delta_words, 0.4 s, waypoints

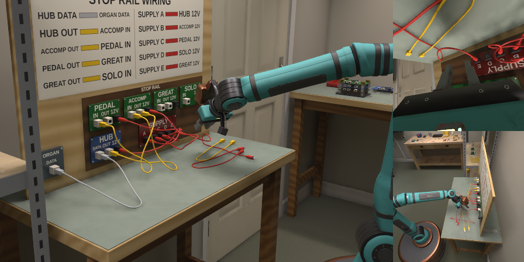R 25 410 1536, -40 64 66, -86 0 -52, 31. Base. Camera 1374, 0 27 96, 100 -1 0

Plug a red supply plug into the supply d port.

R right 82 down 12 cw 31 B500500500
